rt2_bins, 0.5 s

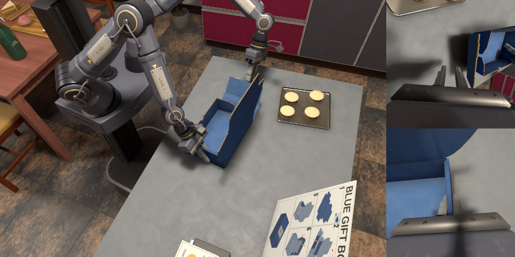R 535 -129 876, 55 -1 -84, -3 -100 0, 9. L 532 265 937, -1 -47 -88, -16 -87 47, 22. Base. Camera 830 -576 1759, -37 48 -79, 86 50 -10

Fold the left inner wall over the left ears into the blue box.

0 128 128 128 128 128 128 239 125 93 96 87 147 148 204 128 128 128
